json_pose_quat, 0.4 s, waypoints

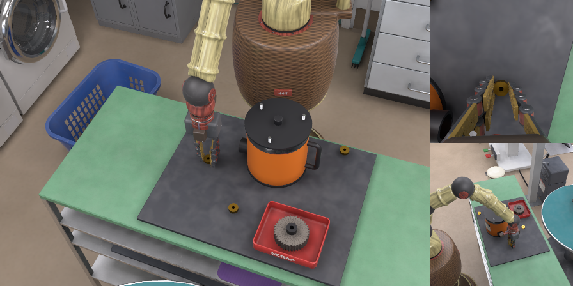R 543 -216 895, 0 1 -100, -15 -99 -1, 25. Base. Camera 1472 -16 2124, -62 -12 -78, -10 99 -7
{"arm": {"position": [0.543, -0.216, 0.895], "rotation": [0.003, -0.997, 0.074, 0.000], "gripper": 0.025}, "base": [0.000, 0.000, 0.000]}

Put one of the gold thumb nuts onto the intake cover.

{"arm": {"position": [0.542, -0.214, 0.968], "rotation": [0.003, -0.994, -0.112, -0.001], "gripper": 0.016}}
